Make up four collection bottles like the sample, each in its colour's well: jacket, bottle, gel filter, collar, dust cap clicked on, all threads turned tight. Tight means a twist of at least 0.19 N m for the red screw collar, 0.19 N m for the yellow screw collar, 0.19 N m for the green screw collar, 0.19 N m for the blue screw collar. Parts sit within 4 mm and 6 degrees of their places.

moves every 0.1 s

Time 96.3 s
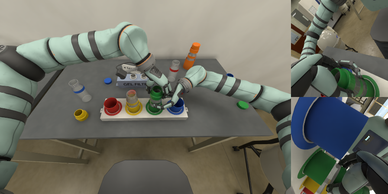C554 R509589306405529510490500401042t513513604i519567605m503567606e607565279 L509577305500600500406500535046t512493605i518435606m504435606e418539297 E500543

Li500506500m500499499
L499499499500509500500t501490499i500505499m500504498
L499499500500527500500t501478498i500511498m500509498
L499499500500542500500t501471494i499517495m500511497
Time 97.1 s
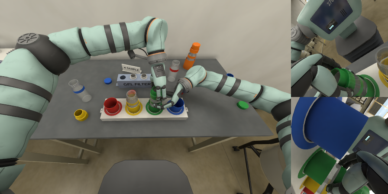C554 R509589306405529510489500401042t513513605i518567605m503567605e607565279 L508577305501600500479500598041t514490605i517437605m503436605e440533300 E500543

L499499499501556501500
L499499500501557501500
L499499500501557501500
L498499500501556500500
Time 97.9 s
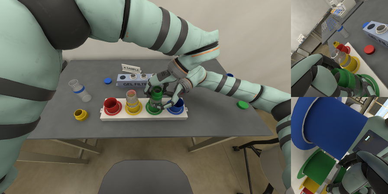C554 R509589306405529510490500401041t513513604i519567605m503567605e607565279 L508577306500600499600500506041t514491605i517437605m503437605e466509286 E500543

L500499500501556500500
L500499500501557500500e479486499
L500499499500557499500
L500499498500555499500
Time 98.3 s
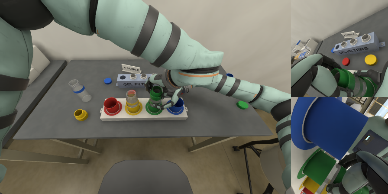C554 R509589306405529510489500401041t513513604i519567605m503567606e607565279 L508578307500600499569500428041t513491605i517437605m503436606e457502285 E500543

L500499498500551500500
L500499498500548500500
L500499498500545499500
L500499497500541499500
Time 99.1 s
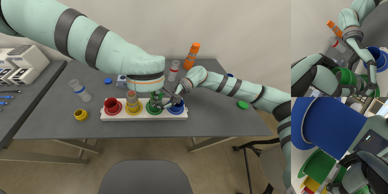C554 R510589306405529512488500401041t514514604i518568606m503568606e608565278 L509578307499600500463500407039t523490604i516437605m502439605e431504288 E500543

Lt482472493i502520495m503510497
hold
Lt484472492i501519495
R498498499
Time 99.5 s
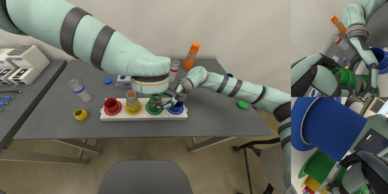C554 R509589306405529513486500401041t514514604i517568606m503568606e608565278 L509578307499600500473500404040t519490604i518437605m503438606e434503288 E500543

Rt500520496i500484497m501491498 Lt491480497i500513498m501507498
R500498498t500505500i500496500m500498500 L499498498t498495500i500503500m500502500
Rt500499500i500501500m500501500 L500497498t501500500i500499500m500499500
Rt500499500i500501500m500501500 Lt500501500i500499500m500499500
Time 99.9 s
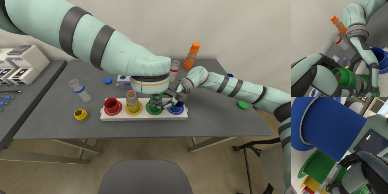C554 R510589306405529513486500401044t514513604i517570606m503569607e608565278 L509577307499600500473500404042t520491605i518436606m503437606e434503287 E500543

Rt500499500i500501500m500501500 Lt498502500i500498500m500498500
Rt500499500i500501500m500502500 Lt498502500i500498500m500498500
R500498499t500492500i500506500m500506499 Lt497506500i500494500m501491500
R501498499t499488500i500511500m500508499 L499496499t495507500i500492500m501489499
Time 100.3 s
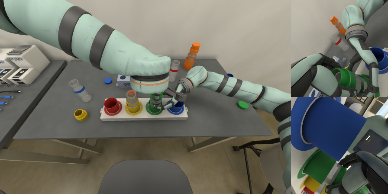C554 R510589306405529512488500401051t514509604i517573606m503573607e608565278 L509577307499600500472500404050t519495605i518432606m503432606e434503287 E500543

R505497498t499491500i501508500m501505499 L499492499t495504500m501492499
R512494497t499497500i501501499m501501499 L498485499t496499500
R518492496i501496499 L495480499t497495500i500502500m500503500
R521492496t500501500 L489482500500498500500t498495500m500504500
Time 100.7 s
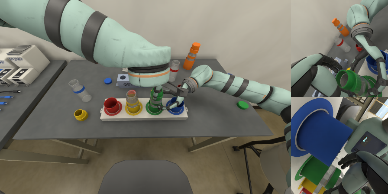C554 R515587305405529512488500401064t513501604i518578605m504577605e612563275 L508572307499600500471500404058t514497605i518426606m504425605e432500285 E500543

R520490497500498500500t500504500m500496500 L481487503500495500500t499496500i500501500m500502500
R513487502500494499500t500505500i500494500m500495500 L471493505500492500500t499500500i500499500
R506481508500489496500t500505500m500495500 L463497506500491500500t500496500i500501500m500502500
R498470513500482489500t500505500i500494500m500495500 L460498507500491500500t500487499i500508499m500505499
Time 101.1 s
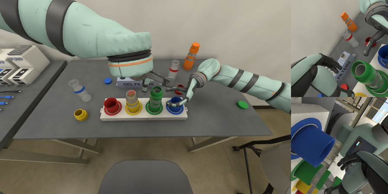C554 R522583306405530506494500400056t513505604i518574605m504573605e611558276 L499569309500600500480500402054t513494605i518427606m504428605e421499282 E500543

R493463516502478481500t500505500i500495500m500495500 L459499507500490500500t500501500i500499500m500501500
R492465517504478475500t500502500i500498500m500499500 L460499506500490500500t500502500i500499500
R492472515507478472500t500510500i500493500m500497500 L461499505500490501500t500505500
R491483513510478472500t500502500i500499500m500499500 L461498506500490501500t500502500
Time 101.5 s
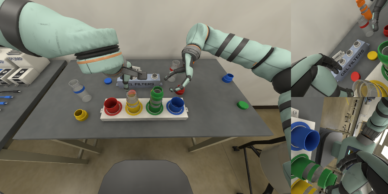C554 R521569313425562476531501405045t513511604i518568605m504569605e593541291 L479569312500600500497500400049t513491605i518429606m504429605e409499276 E500543

R491492513512478473500 L461498506500490500500
R491496513514477474500e437449508 L461499506500490500500
R491497512516477476500 L461499506500490501500
R492496512519476478500e439454491 L461498506500490501500
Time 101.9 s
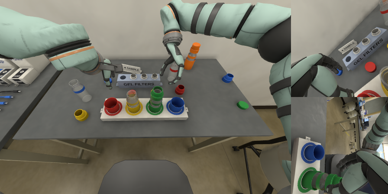C554 R518568319464589472561500421044t513512604i518568605m504568605e567521296 L462569315500600500512500401050t513492605i518429606m504429605e397502269 E500543

R494497512520475480500 L462498506500490500500
R495497512520473483500 L462498506501490500500
R495499513519470487500 L463498507501490501500
R496500516514467492500 L463498507500490501500
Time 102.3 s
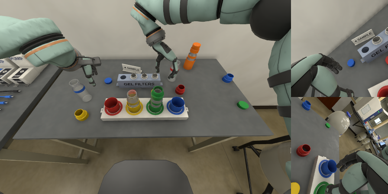C554 R517568326496600493588500453044t513511604i518568605m504568605e550508291 L444568319501600500527500404050t513492605i518429606m504429605e387506261 E500543

R496499518509465497500 L463499507500490501500
R496499518505464499500 L463499507500490501500e486507485
R496499517502464500500 L464500506500490500500e489506486
R497499517500463500500 L466505506501491500500
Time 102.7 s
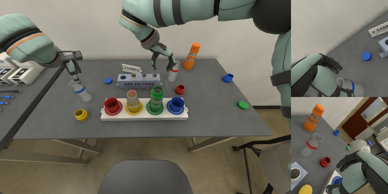C554 R514568335500600500600500505044t513511604i518568605m504568605e548506289 L427569322501600499542499409050t513492605i518429606m504429605e380510253 E500543

R497500517500463500500 L470510505501492501500
R496502517500464501500 L479512503500494501500
R497509517500464501500 L489510502500497501500
R497521517501463501500 L496504500
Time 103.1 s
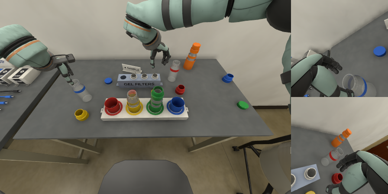C554 R512570343501600499582500558044t513511604i518568605m504568605e554506290 L417574324500600500550500413050t513492605i518429606m504429605e377514251 E500543

R497531516501464501500 L500500499
R497536514500466501500e522528513
R498534512500471501500e520529512 L501498499500499500500
R499524508501481501500
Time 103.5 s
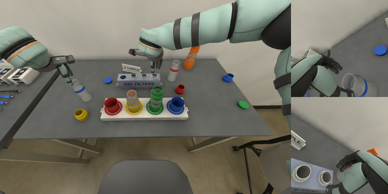C554 R510584350501600500543500590044t513511604i518568605m504568605e563516294 L416574324500600500550500414050t513492605i518429606m504429605e377514251 E500543

R500512503501490501500
R501504500500496501500
hold
hold
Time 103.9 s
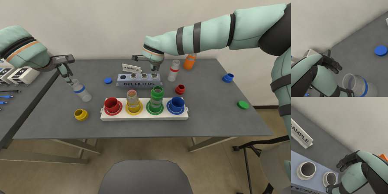C554 R510588351500600500534500594044t513511604i518568605m504568605e565518295 L416574324500600500550500414050t513492605i518429606m504429605e377514251 E500543

R501499499
R501499499500500500500
hold
L502498499
L503498499
L503498499
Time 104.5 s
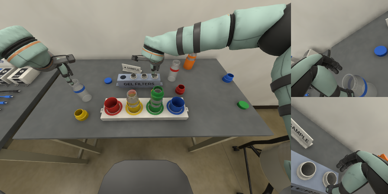C554 R510588351500600500534500594044t513511604i518568605m504568605e565518295 L417574324500600500550500414050t513492605i518429606m504429605e377514251 E500543

hold
hold
R501500499
R501503500
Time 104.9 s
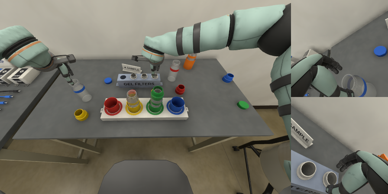C554 R510589351500600500534500594044t513511604i518568605m504568605e565518295 L417574324500600500550500414050t513492605i518429606m504429605e377513252 E500543

R501508500
R501511500t500502500i500497500m500497500
R501508500t500505500i500495500m500495500
R501504499m500495500
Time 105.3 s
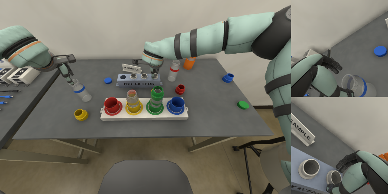C554 R510593351500600500534500594040t513513604i518565605m504565605e564521296 L417574324500600500550500414050t513492605i518429606m504429605e377513251 E500543

R501501499t500504500i500495500m500495500
Rt500504500i500495500m500495500
Rt500504500i500496500m500495500
Rt500504500i500496500m500495500
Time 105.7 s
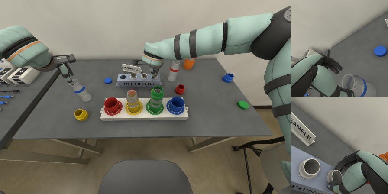C554 R510593351500600500534500594028t513518605i518559605m504559605e564521297 L417574324500600500550500414050t513492605i518429606m504429605e377513251 E500543

Rt500501500i500496500m500497500
Rt500499500i500496500m499500500
Rt500502500i499500500m500499500
Rt500509498i500498499m500497499
Rt501514497i500495498m500495498
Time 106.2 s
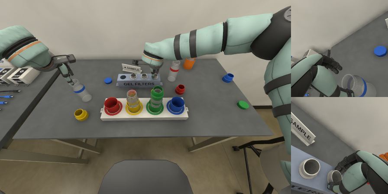C554 R510593351500600500534500594027t513518605i518557605m503558606e564521296 L417574324500600500550500414050t513492605i518429606m504429605e377513251 E500543

Rt501512497
R502499499i499494499
R503499499t500510498
hold
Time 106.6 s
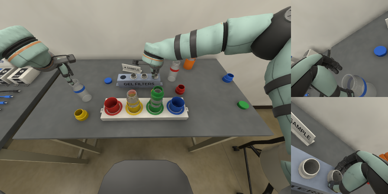C554 R510593352500600500534500594025t513520604i518557605m503558605e565521296 L417574324500600500550500414050t513492605i518429606m504429605e377513251 E500543

Rt500511498
Rt500513497i500493498m501494498
Rt500514497i500492498
R502497499t500515496
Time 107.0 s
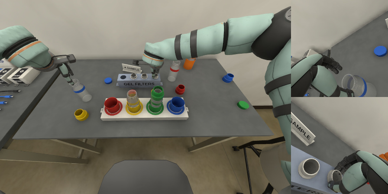C554 R511593352500600500534500594024t513520604i518556605m504557605e565521296 L417574324500600500550500414050t513492605i518429606m504429605e377513252 E500543

R502493499m500494498
R502484499
R502471498
R500462497t500510498i500495499m500495499
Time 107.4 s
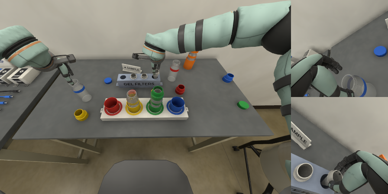C554 R511584351500600500534500594024t513520604i518556605m503557605e566517295 L417574324500600500550500414050t513492605i518429606m504429605e377513251 E500543

R498457495500499500500
R494455488500496500500
R489457478500493500500
R484461471500491500500
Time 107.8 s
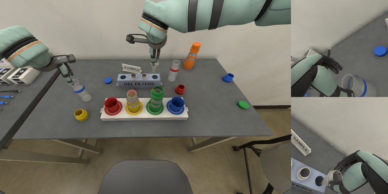C554 R507566345500600500527500596024t513520604i518556605m503558606e567507289 L417574324500600500550500414050t513492605i518429606m504429605e377513251 E500543

R481464466500489500500t500512497i499493498m500494498
R479470463500488500500t500514497m500493498
R477479460499487500500i499492498
R475488457499486500500 L501498499
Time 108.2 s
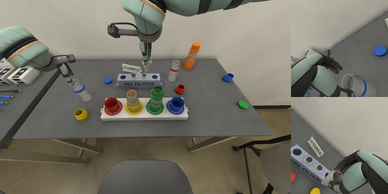C554 R497555328500600500508500600024t512520604i518555605m503557606e566498284 L417574324500600500550500414050t513492605i518429606m504429605e377513252 E500543

R475498456500486500500
R476505457500486500500
R477509459499486500500
R481510466499489500500
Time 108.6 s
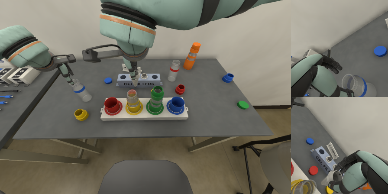C554 R486558310501600501487499599024t512520604i518555605m503557606e563496283 L417574324500600500550500414050t513492605i518429606m504429605e377513252 E500543

R488507479499493500500
R495503490t501512497i500494498m501494498
R499501496499499501500t501510498i500496499m501495498
R501499498
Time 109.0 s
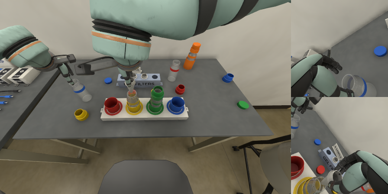C554 R483559306500600500483500598024t513520604i518556605m503557606e560496283 L417574324500600500550500414050t513492605i518429606m504429605e377513252 E500543

hold
hold
R501500499 L500501498
R501503498 L500504497
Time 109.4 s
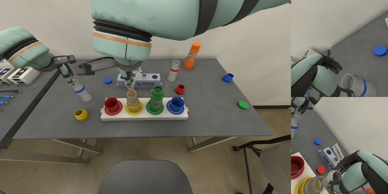C554 R483560306500600500483500598024t513520604i518556605m503557606e560496283 L417575324500600500550500414050t513492605i518429606m504429605e377514252 E500543

R501510498 L501510497
R501515499 L501514498t500497500i500502500m500503500
R501518499 L501510499t500495500i500505500m500505500
R501519499 L501506499m500505500
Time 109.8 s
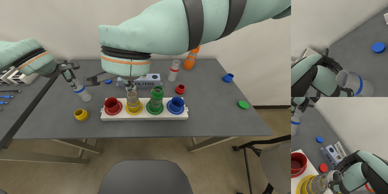C554 R483567306500600499483501599024t513520604i518556605m503557606e559499285 L417580324500600500550500414044t513489605i518432606m504433605e377515253 E500543

R501518498 Lt500496500i500505500m500505500
R501516498e497512509 Lt500496500i500505500m500505500
R501511499 Lt500496500i500506500m500505500
R501506499t501508499i499496499m500496499 Lt500496500i500506500m500505500
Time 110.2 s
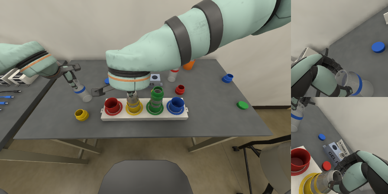C554 R483574306500600499483501598024t513520605i518556605m503557606e558504289 L417582324500600500550500414035t513486605i518438606m504438605e377515254 E500543

R501501499t500503500i500499500m500499500 Lt500501500i500501500m500505500
R501498499t500499500i500501500m500501500 Lm500503500
Ri500501500m500502500 Lt500493499i500505499m500501499
R501498499t500499500i500502500m500502500 Lt501486498i500509498m500501499
